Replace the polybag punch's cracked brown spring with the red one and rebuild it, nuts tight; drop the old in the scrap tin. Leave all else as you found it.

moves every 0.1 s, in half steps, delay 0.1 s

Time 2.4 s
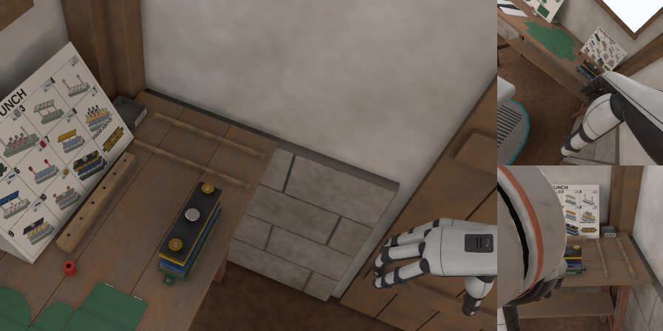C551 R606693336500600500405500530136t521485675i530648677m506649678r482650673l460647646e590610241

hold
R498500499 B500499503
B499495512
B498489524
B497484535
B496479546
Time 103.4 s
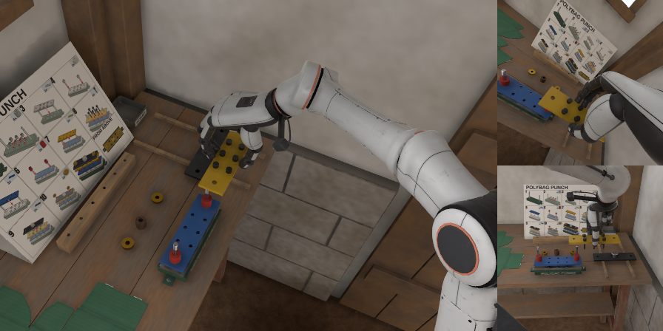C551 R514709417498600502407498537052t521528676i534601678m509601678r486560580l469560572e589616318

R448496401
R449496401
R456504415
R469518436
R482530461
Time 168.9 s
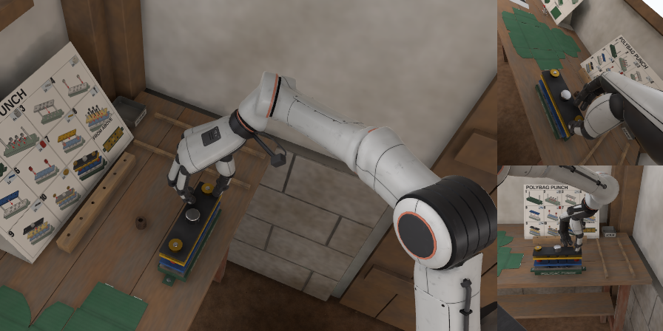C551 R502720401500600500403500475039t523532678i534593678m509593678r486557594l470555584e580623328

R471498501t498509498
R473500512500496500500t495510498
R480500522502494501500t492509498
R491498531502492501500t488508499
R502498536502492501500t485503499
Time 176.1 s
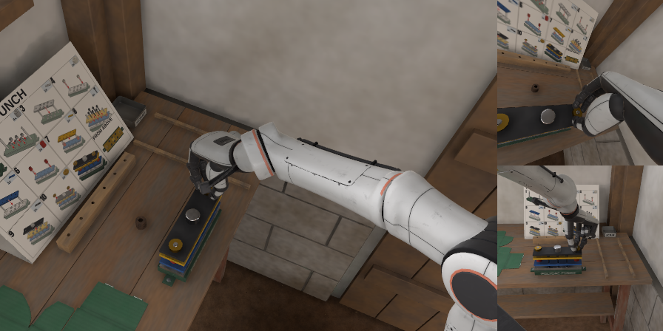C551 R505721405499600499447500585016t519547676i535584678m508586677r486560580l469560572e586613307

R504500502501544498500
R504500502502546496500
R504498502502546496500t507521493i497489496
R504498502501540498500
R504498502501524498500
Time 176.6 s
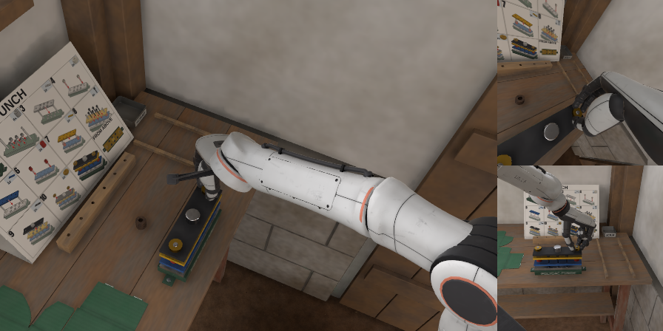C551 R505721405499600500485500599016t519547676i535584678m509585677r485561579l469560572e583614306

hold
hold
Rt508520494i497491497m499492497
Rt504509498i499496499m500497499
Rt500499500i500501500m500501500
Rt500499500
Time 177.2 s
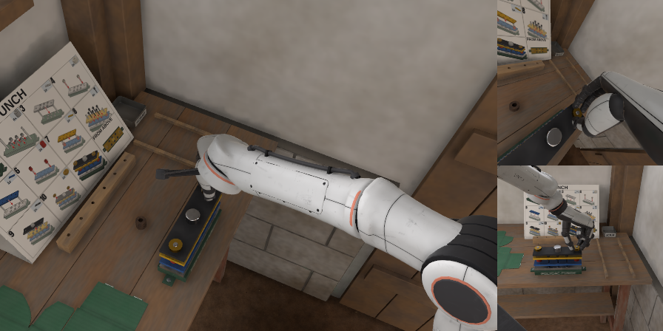C551 R505721405500600501494499600017t518545676i535584678m509585677r485561579l469560572e581615307

Rt500499500i500501500m500502500
Rt500499500i500501500m500503500
Rt500498500i500503500m500504500
Rt501492499i499510499m500509500r500498506l501498505
Rt502491500i499509500r500498505l500498504
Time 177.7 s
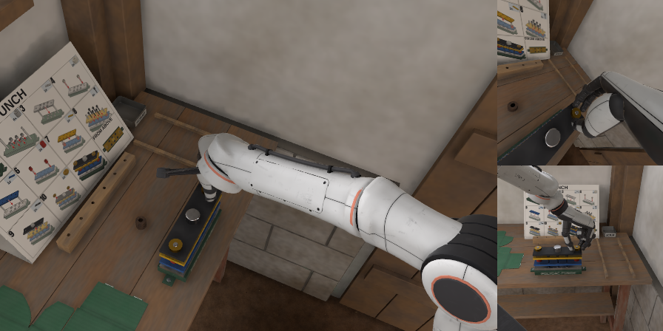C551 R505721406500600500495500600026t519541676i535589678m509589677r485561579l469559572e581615307

Rt502496500r501498509l500497508
Rt502501501l500499505
R501482498r500499506l501500504
R499458497i499499500r500499505l501499504
R492448494500494500500t500501500r500500503l501500502
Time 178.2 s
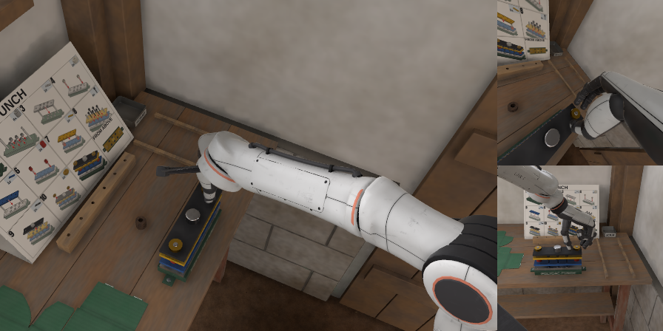C551 R505718406500600500495500600038t521537677i534596678m509596677r486557591l469557581e581615307

R480452491500484500500t500501500i500499500m500499501r500500502l501500502
R472470490500476500500l501500501
R465488489500468500500
R464502488499464502500
R462504488499464502500
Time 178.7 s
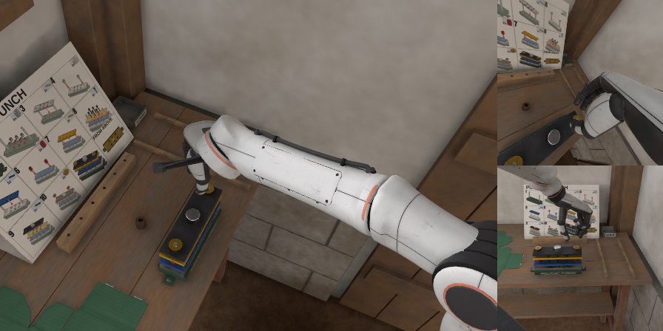C551 R498710404501600501474499597036t521538677i534595678m509595678r486557594l470556584e583614305

R460504487501462503500
R460504487501462503500
R460506487500464504500
R460506487498464504500
R460506487498464504500
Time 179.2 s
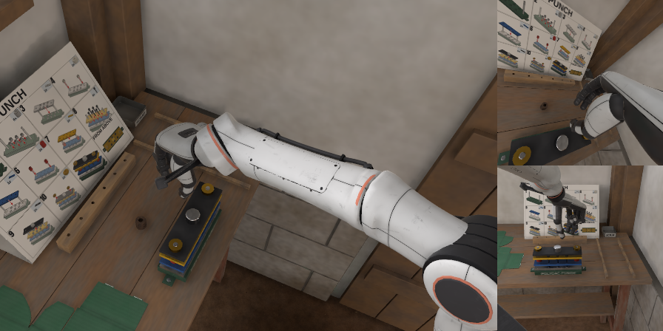C551 R487712400500600501443499582036t521538677i534595678m509595678r486557594l470556584e581614307

R460504487500464504500
R462506488500464504500
R462508488498464504500
R462518488498464504500
R464532488500466504500
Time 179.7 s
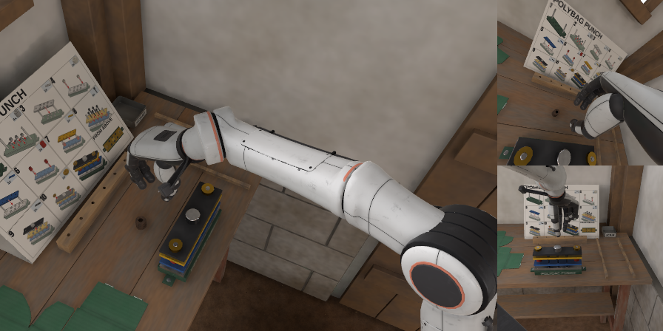C551 R476714397499600501418499557036t521538677i534595678m509595678r486557594l470556584e577617312

R470556489499472502500
R475578491499478502500
R484574493498484504500
R491554496498490504500
R496526498
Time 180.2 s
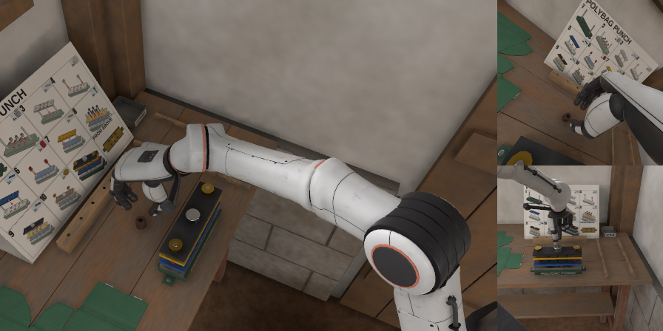C551 R468730395499600501407499537036t521538677i534595678m509595678r486557594l470556584e569623320

R499510497
hold
hold
R501516498
R499534497
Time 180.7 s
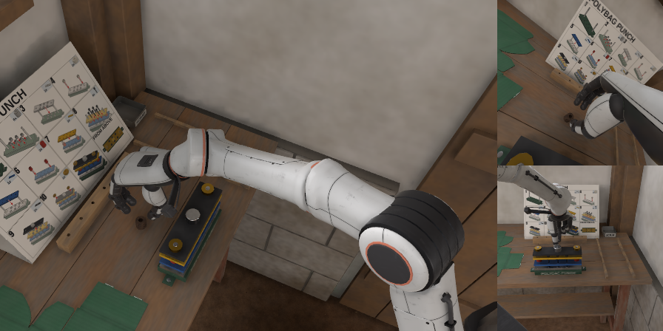C551 R468733395498600501407498537036t521538677i534595678m509595678r486557594l470556584e568624321

R499548497
R499546497
R502536496
R501524498
R501510498
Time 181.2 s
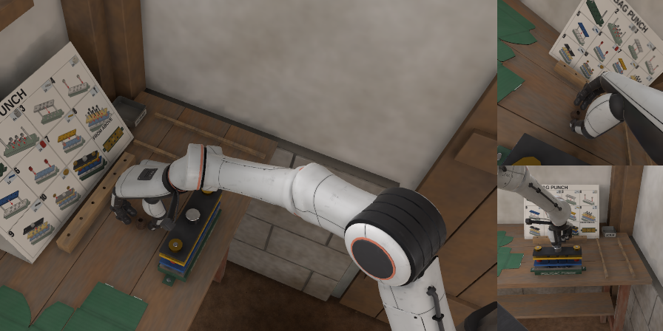C551 R467744395498600501407498537036t521538677i534595678m509595678r486557594l470556584e565628324

hold
hold
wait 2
Rt500506500i500495500m500494500
hold
Rt500505500i500495500m500494500
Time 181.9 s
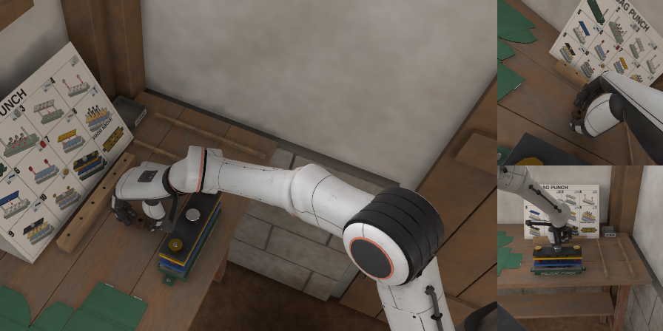C551 R467745395498600501407498537029t521541677i534592678m509591679r486557594l470556584e564628325

Rt500505500i500495500m500494500
Rt500505500i500495500m500494500
Rt500505500i500495500m500494499
Rt499500500i500495500m500499499
Ri500495500
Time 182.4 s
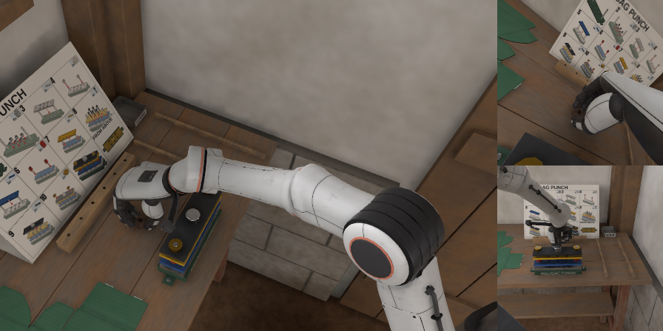C551 R467745395498600501407498537017t522546677i534585678m509584679r486557594l470556584e564628325

Ri500494500
Rt501507498i499499499m500497499r500500499
Rt501511497i499499498m500495498r500500496l500500497
Rt501510498i499501499
R501492498i499498499r500500496l501501496
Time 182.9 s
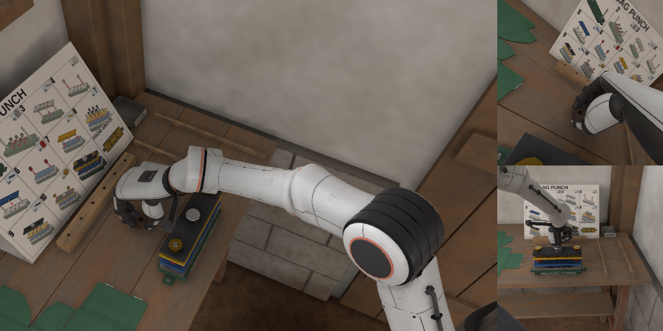C551 R467745395498600501407498537014t522547677i534582677m509585678r486557591l470556582e564628325

R501480498r500500496l501501496
R500460500r500500496
R500440500r500501496l500501497
R500418500m500494498r500501496l500501497
R501406498r499501496l500501497
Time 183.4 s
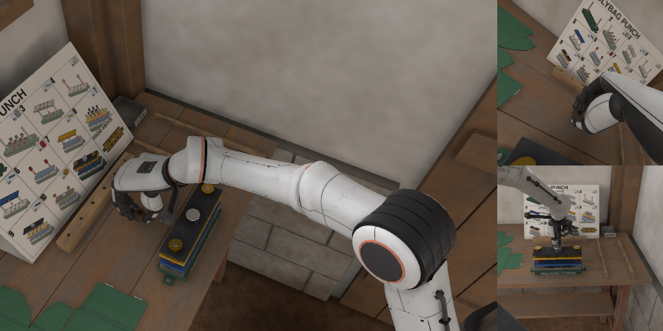C551 R467736395497600501407497537014t522548677i533582678m509585678r486557585l470557577e566626322

R501402498t500509497i500497499r499501496l500501497
R500406500t500510497i500496499
R500422500t500511497m499493497r500502498l500501498
R500444500
R498468499r500502499
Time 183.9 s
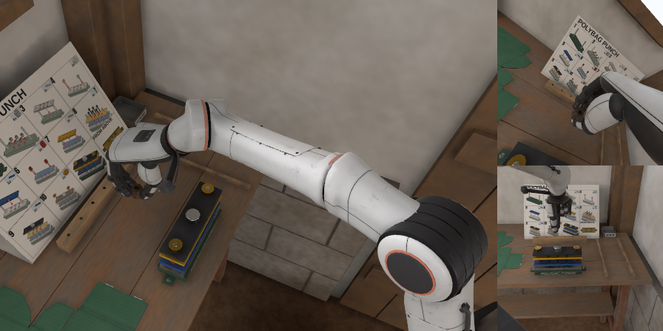C551 R467712395497600501407497537014t522548677i534582678m509585678r486559580l469559573e572621317

R501486498t500509498i499498500r499502499
Rt500507498m500494498
hold
hold
R501498498 B503497500
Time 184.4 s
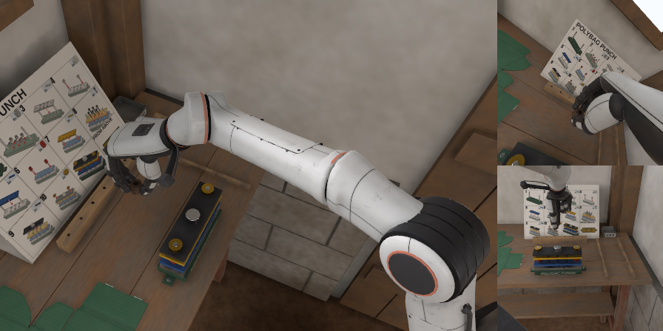C551 R467710395498600501407498537014t522548677i533582678m509585678r485561580l469559572e572620316

B509490500
B515484500
B514486500
hold
hold
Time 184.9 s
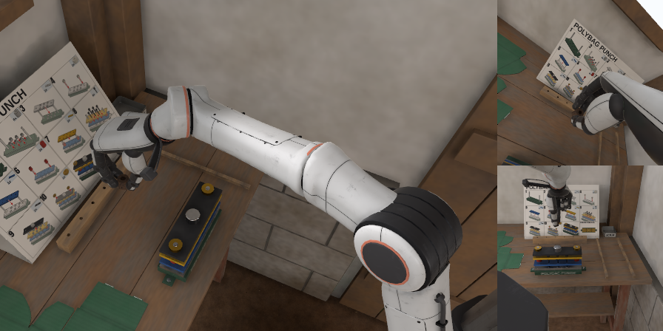C551 R459710398498600500407498537014t522548677i533582678m509584678r485561580l469559572e565621319

hold
hold
hold
hold
hold
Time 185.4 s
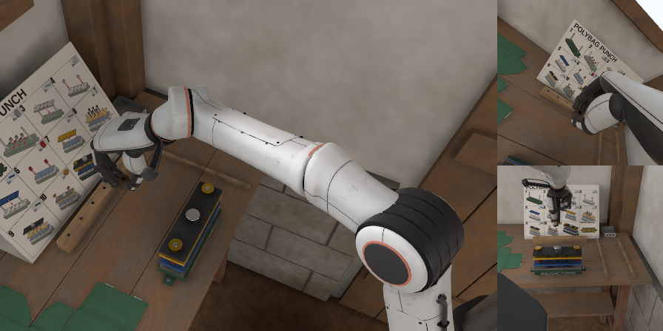C551 R460710398498600501407498537014t522548677i533582678m509584678r485561580l469559572e565621319

R505500519502502505500
R507504544505502509500
R511508570507502514500
R511510585509504519500t499509498
R513512595510506522500t499510497i500497499m500493497
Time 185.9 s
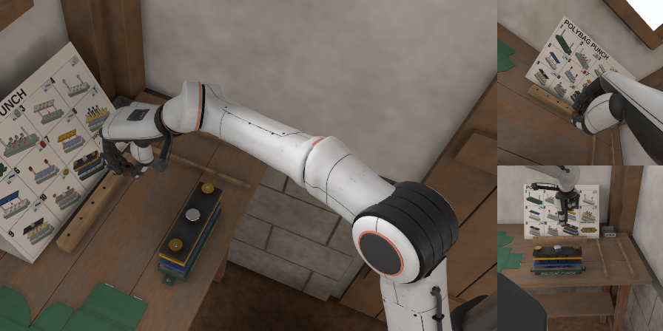C551 R461711409490599505408489538014t522548677i533582678m509584678r485561580l469559572e565622323

R515512600510506522500
R515512600510506522500
R513512600512506523500
R511512599513506521500
R511512599513506521500
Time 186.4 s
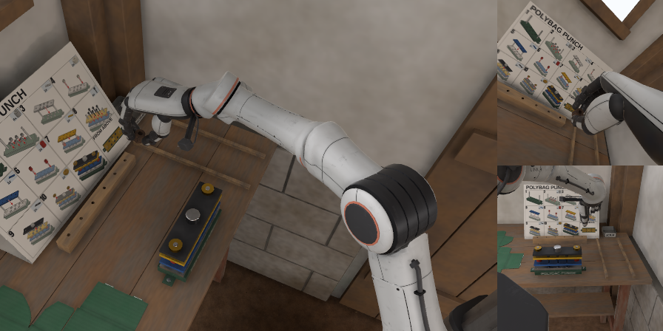C551 R463715437472595514414469540013t522548677i534581678m509585678r485561580l469559572e565629336

R511512599512506523500
R513512600512506523500
R510514601512506523500
R500518598514506523500
R479526587513508525500
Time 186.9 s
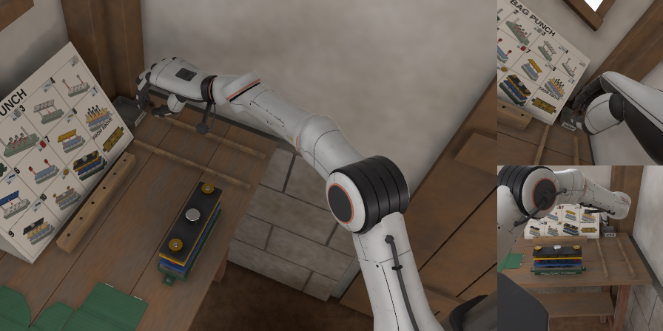C551 R466718465456587524423450540013t522548677i534581678m509585678r485561580l469559572e565643351

R456534575515508526500
R437538553514506523500
R430536535513506521500
R443526521510506517500
R460518511508504512500
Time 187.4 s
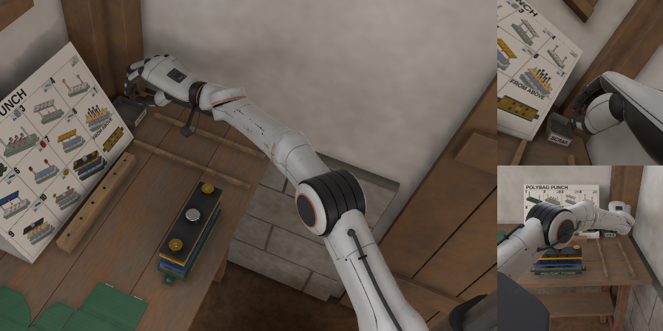C551 R452727482442574534436433538013t521548677i534581678m509585678r485561580l469559572e558668363

R481506505506504507500
R493500501
Rt500509498i499498499
Rt500507498i499499499m500494497
hold
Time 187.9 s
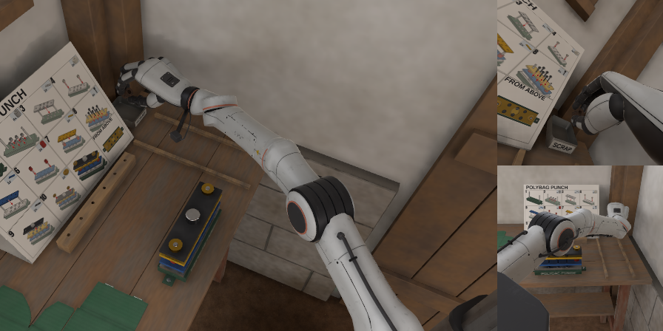C551 R448729484440571537440430537014t522548677i534581678m509584678r485561580l469559572e556675365

hold
Ri500499500
R500496496
hold
hold
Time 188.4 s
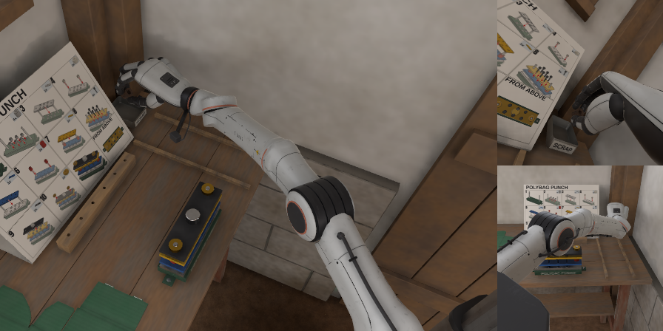C551 R448729483440571537440429537014t522547677i534582678m509584678r485561580l469559572e556675364

R501498498
hold
R499508497
R495526498
R493540497
R496538498
R499524497t500504499m500497499
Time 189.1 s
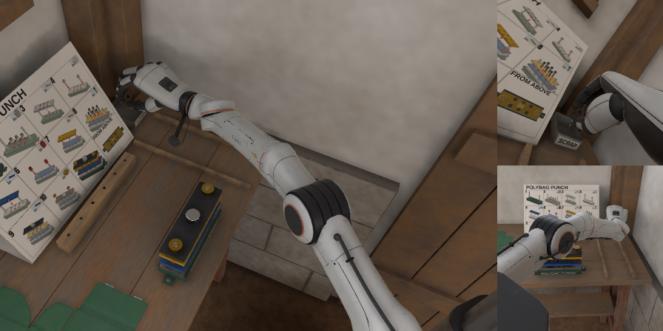C551 R447734483440571537439430537014t522547677i534582678m509584678r485561580l469559572e555679365

Rt500501500i500501500m500499500
Rt500499500m500501500
Rt500498500i500502500m500502500
Rt500498500i500502500m500502500
Rt500498500i500503500m500503500
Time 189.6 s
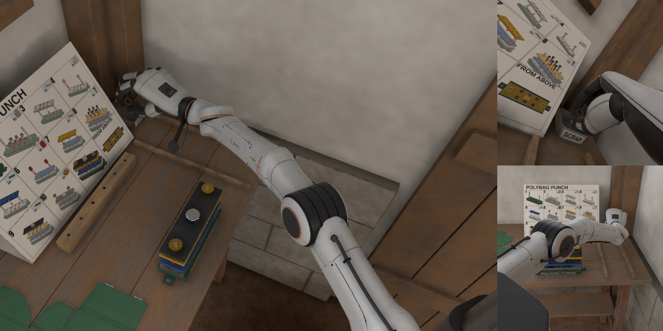C551 R446737483440571537440429537018t522545677i534583678m509586678r485561580l469559572e554681365

Rt500495500i500508500m500505500r500497504l501498504
Rt500496499r501496505l500498504
Rt500498500r500498509l501497508
Rr500500506l500499505
Rr500500503l500500504
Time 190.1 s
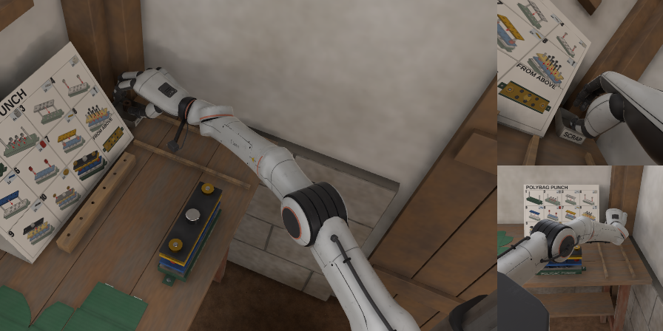C551 R446737483440571537440429537030t521541676i534592678m509592678r486557586l469557578e554681365

Rr500500503l501500502
Rr500500503l501500502
Rr500500503l501500502
Rr500500502l500500502
R501490498r500499502
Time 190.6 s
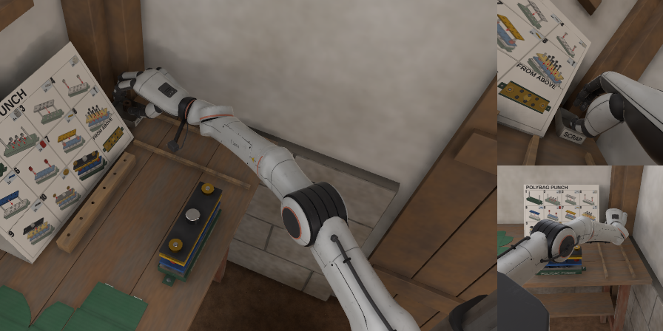C551 R446737483440571537440429537030t521541677i534592678m509592678r486558592l469556583e554681365

R502472496l501499501
R510452493t500495499i500505500m500505499
R522436485t500490499i500510500m500510499
R534436478t500491500
R543444473
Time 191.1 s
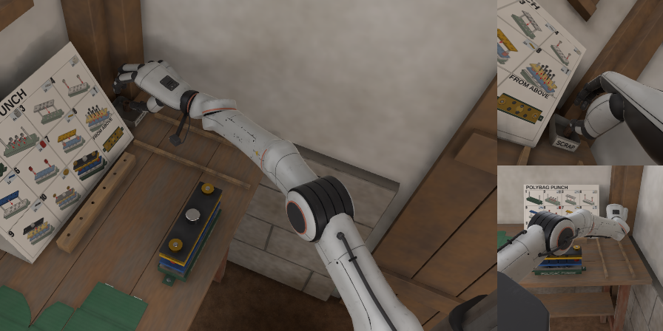C551 R448729482440570538440429537040t521536676i534597678m509597677r486557594l470555585e556673364

R540458474
R530472481498498499500
R516486488
R507494494
hold
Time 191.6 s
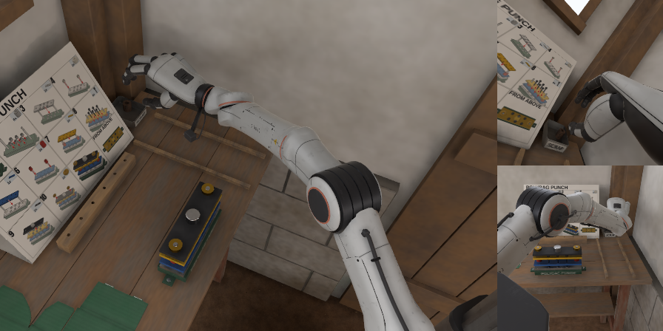C551 R457719477440570538440429537050t521531677i534602678m509602677r486557594l470555585e561657359

hold
hold
hold
hold
hold
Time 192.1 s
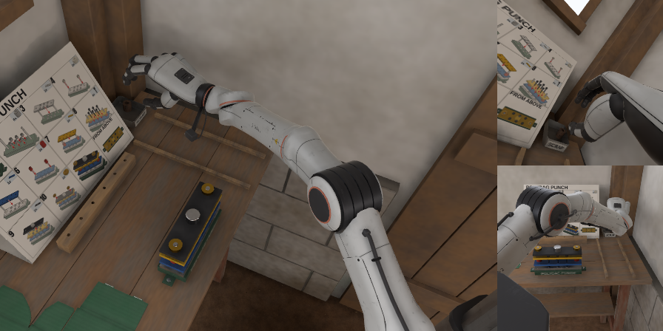C551 R457719477440571537440429537050t521531677i534602678m509602677r486557594l470555585e561657359

hold
hold
hold
hold
hold
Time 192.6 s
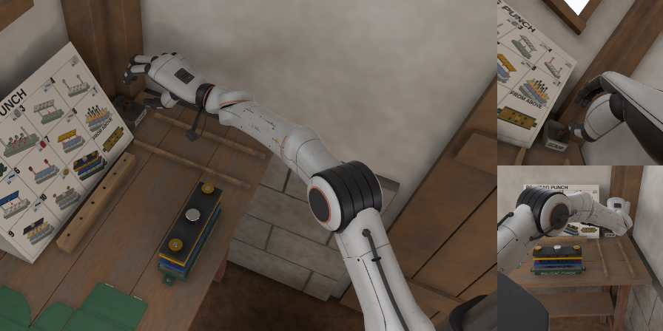C551 R457719477440571537440429537050t521531677i534602678m509602677r486557594l470555585e561657359

done
